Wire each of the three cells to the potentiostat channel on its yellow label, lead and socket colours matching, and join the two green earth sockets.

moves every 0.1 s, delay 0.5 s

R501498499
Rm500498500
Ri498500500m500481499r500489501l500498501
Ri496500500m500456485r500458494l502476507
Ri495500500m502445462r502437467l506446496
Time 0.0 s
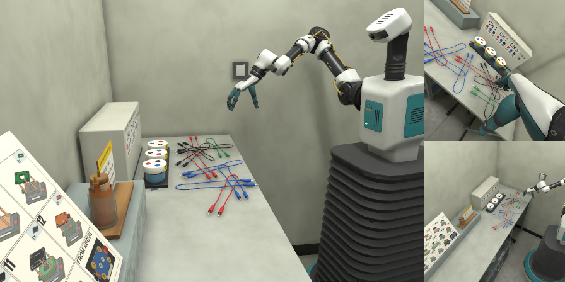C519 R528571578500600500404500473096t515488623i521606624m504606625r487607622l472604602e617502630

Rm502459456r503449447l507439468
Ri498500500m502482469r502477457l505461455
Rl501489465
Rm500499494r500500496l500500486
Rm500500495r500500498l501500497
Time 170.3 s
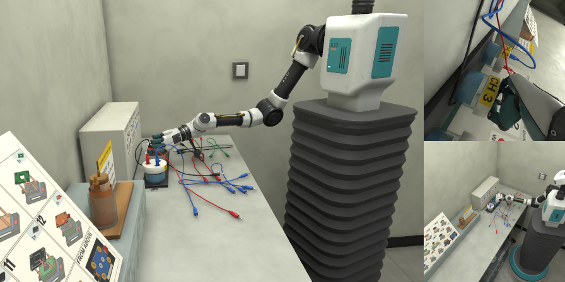C519 R430603532403525506493497400006t517531606i518560609m507545563r489543556l477542551e555575571

R503496499r500500502
R505492499
R513485499l501500501
R523476498t500497500i500503500r500499501
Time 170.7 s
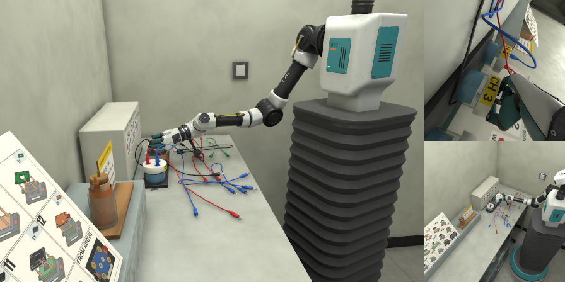C519 R430603532403525506493497400008t518530606i518564607m506543571r490541562l478539556e555575571

R531475499501495494500t500496500
R532479500502489486500m500500501r500499501
R529488501503486479500
R527496502503486475500
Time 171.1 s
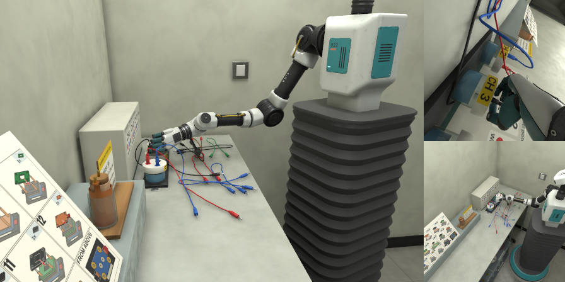C519 R431601532403525506493497400007t518531606i518564608m506544573r490541565l478539559e556575571

R525500502503487473500
R524500503503487472500
R519500502502490476500
R513499501500494482500
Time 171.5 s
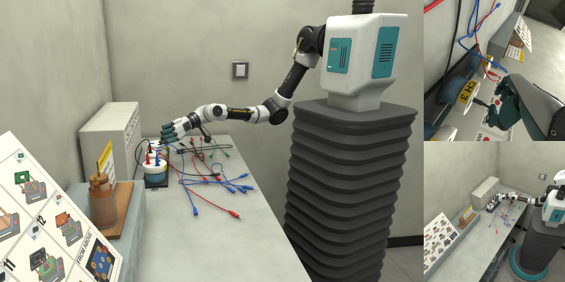C519 R443593531407537497502499400012t517527606i518566608m506544574r490540566l479539559e562576580

R507499500499497489500
hold
hold
hold
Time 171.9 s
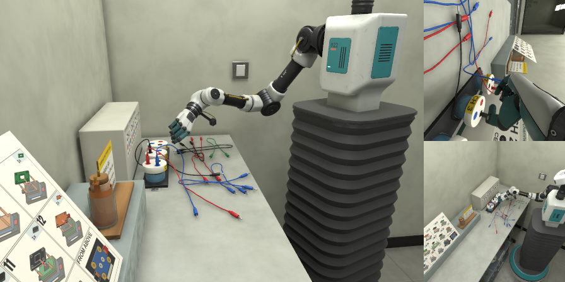C519 R454595532429569485520499402013t518527606i518567608m506544574r490540566l479539559e556568591

hold
hold
R500499499
hold
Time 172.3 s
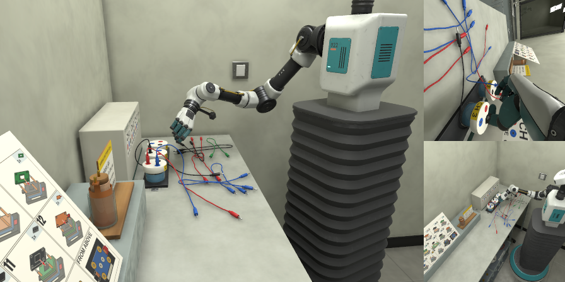C519 R457595533439577482523495403013t518527606i518567608m506544574r490540566l479539559e552565592

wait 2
B499499505
B497496516
B494492530
B492489544
B490486556
B488483565
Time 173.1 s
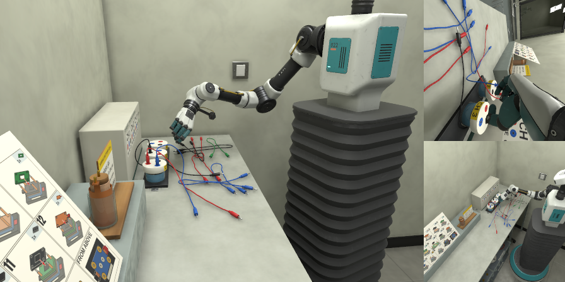C519 R457595533439577482523495403013t518527606i518567608m506544574r490540566l479539559e552565592

B487482571
B487481575
R502498498501500500500 B487481574
R501499498 B488482570
